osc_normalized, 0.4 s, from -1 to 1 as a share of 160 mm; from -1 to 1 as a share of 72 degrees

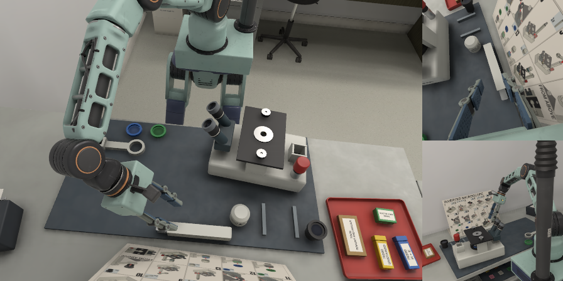R 647 -25 118, -1 51 -86, 100 -5 -4, 48. Base. Camera 862 56 767, -56 -1 -83, -9 99 5

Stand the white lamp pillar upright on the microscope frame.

[0.050, 0.109, -0.223, -0.002, -0.017, 0.046, 0.31, 0.000, 0.000, 0.000]
